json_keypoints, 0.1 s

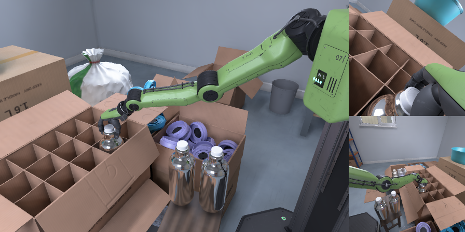R 667 -483 677, 11 -8 -99, 80 -59 14, 48, tips 16 13 125, 24 76 125, 6 75 125, -10 43 56. Camera 633 483 1339, -21 -82 -53, -97 25 0
{"arm": {"points": [653.5, -473.2, 796.2, 639.8, -463.2, 672.7, 693.7, -503.1, 682.0], "thumb": [16.3, 12.8, 124.6], "index": [23.8, 75.7, 125.3], "middle": [6.4, 75.4, 125.3], "ring": [-10.1, 43.0, 55.8]}}

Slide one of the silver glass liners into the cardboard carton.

{"arm": {"points": [653.3, -472.1, 775.7, 645.6, -466.7, 653.1, 687.9, -498.0, 660.6], "thumb": [19.1, 46.9, 116.6], "index": [21.8, 58.5, 121.4], "middle": [6.0, 59.2, 120.4], "ring": [-10.1, 42.6, 56.1]}}
